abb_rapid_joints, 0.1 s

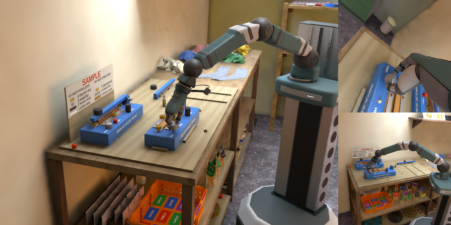R joints 11 57 60 33 -23, 772 -135 104, -12 -22 -97, 98 13 -15, 14, tips 15 26 124, 16 66 125, 7 45 63. Torso joints 642. Base. Camera 1691 869 701, -62 -69 -37, -75 66 1
MoveAbsJ [10.8,56.8,59.5,33.4,-23.1], vmax, fine, tool0;
g_MoveTo 14.1;
Set_thumb [15.3,26.1,123.7];
Set_index [15.9,65.6,125.3];
Set_middle [6.7,44.8,63.3];
Set_torso [642.1];
Set_base [0.0,0.0,0.0];

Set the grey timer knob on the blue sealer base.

MoveAbsJ [10.7,56.2,61.2,31.6,-24.2], vmax, fine, tool0;
g_MoveTo 0.3;
Set_thumb [16.2,35.5,121.4];
Set_index [17.0,56.0,122.9];
Set_middle [6.8,44.9,63.2];
